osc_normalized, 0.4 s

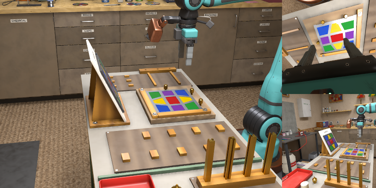R 488 -51 162, 0 0 -100, 28 96 0, 80. Camera 1216 969 571, -43 -80 -41, -89 46 1

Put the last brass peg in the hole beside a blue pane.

done
